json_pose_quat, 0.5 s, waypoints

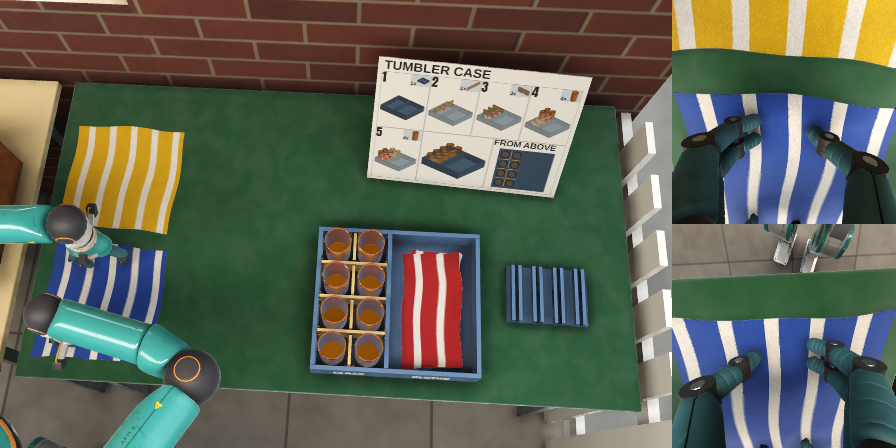R 375 0 17, -1 1 -100, -35 94 2, 50, tips 0 -34 145, 12 33 146, -12 33 146. L 539 54 17, 0 2 -100, 35 -94 -2, 50, tips 0 34 145, 12 -33 147, -12 -33 147. Base. Camera 346 -591 1461, 30 14 -94, 40 -92 -1
{"right": {"position": [0.375, 0.000, 0.017], "rotation": [0.004, 0.179, -0.984, -0.008], "gripper": 0.050, "thumb": [0.000, -0.034, 0.145], "index": [0.012, 0.033, 0.146], "middle": [-0.012, 0.033, 0.146]}, "left": {"position": [0.539, 0.054, 0.017], "rotation": [0.010, -0.984, -0.177, -0.001], "gripper": 0.050, "thumb": [0.000, 0.034, 0.145], "index": [0.012, -0.033, 0.147], "middle": [-0.012, -0.033, 0.147]}, "base": [0.000, 0.000, 0.000]}

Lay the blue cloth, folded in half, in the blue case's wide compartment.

{"right": {"position": [0.376, 0.000, 0.013], "rotation": [0.005, 0.179, -0.984, -0.006], "gripper": 0.028, "thumb": [0.000, -0.028, 0.145], "index": [0.012, 0.027, 0.146], "middle": [-0.012, 0.027, 0.146]}, "left": {"position": [0.539, 0.054, 0.013], "rotation": [0.003, -0.984, -0.179, 0.002], "gripper": 0.027, "thumb": [0.000, 0.027, 0.145], "index": [0.012, -0.025, 0.147], "middle": [-0.012, -0.026, 0.147]}}
